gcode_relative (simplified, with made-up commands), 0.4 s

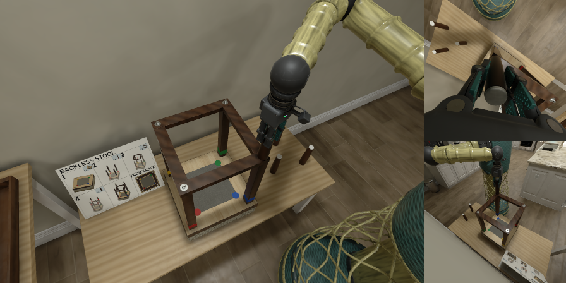R 544 -256 614, 0 0 -100, 68 73 0, 31. Base. Camera 688 198 1181, 4 -59 -80, -100 -8 1

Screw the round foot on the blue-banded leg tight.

G91 G1 X0.1 Y-0.5 Z-0.2 A0.0 B0.4 C-43.6 S27.1
